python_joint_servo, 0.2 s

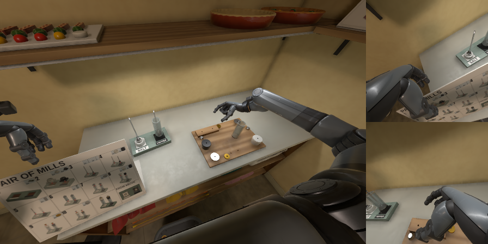R joints 17 78 -26 86 129 -47 1, 568 -375 176, -8 75 -65, 99 2 -11, 41, tips 17 7 124, 27 85 125, 6 44 75, -13 40 67. L joints 57 115 -55 114 -79 72 -146, 433 356 337, -34 -9 -94, -90 -26 35, 59, tips 17 -9 124, 27 -85 125, 6 -85 125, -16 -85 121. Torso joints 774. Base. Head -16 47. Camera 127 -22 678, 66 -19 -73, -28 -96 0
right.servo_j([0.299, 1.368, -0.452, 1.505, 2.256, -0.816, 0.015])
right.gripper.move(0.041)
right.move_thumb(0.017, 0.007, 0.124)
right.move_index(0.027, 0.085, 0.125)
right.move_middle(0.006, 0.044, 0.075)
right.move_ring(-0.013, 0.040, 0.067)
left.servo_j([0.989, 2.008, -0.954, 1.986, -1.370, 1.251, -2.540])
left.gripper.move(0.059)
left.move_thumb(0.017, -0.009, 0.124)
left.move_index(0.027, -0.085, 0.125)
left.move_middle(0.006, -0.085, 0.125)
left.move_ring(-0.016, -0.085, 0.121)
torso.move(0.774)
base.move(0.000, 0.000, 0.000)
head.move(-0.280, 0.820)

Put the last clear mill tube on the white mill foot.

right.servo_j([0.270, 1.350, -0.386, 1.353, 2.298, -0.959, -0.113])
right.move_index(0.027, 0.086, 0.125)
left.servo_j([0.989, 2.007, -0.954, 1.986, -1.372, 1.251, -2.540])
left.gripper.move(0.060)
